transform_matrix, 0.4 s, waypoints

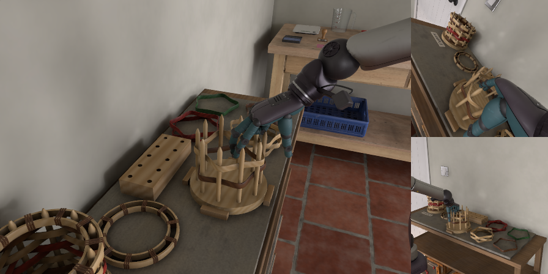R 488 43 132, 9 2 -100, 89 45 9, 96, tips 15 -12 123, 24 106 124, 6 106 126, -10 41 66, -22 40 58. Base. Camera 390 637 525, 31 -80 -52, -93 -36 1
matrix: -0.455 0.886 0.091 0.488 0.890 0.455 0.022 0.043 -0.022 0.091 -0.996 0.132; gripper: 0.096; thumb: 0.015 -0.012 0.123; index: 0.024 0.106 0.124; middle: 0.006 0.106 0.126; ring: -0.010 0.041 0.066; little: -0.022 0.040 0.058
base: 0.000 0.000 0.000

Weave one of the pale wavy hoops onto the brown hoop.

matrix: -0.455 0.886 0.091 0.488 0.890 0.455 0.021 0.044 -0.023 0.090 -0.996 0.155; gripper: 0.074; thumb: 0.015 0.003 0.124; index: 0.024 0.090 0.126; middle: 0.006 0.093 0.126; ring: -0.010 0.040 0.066; little: -0.022 0.040 0.059
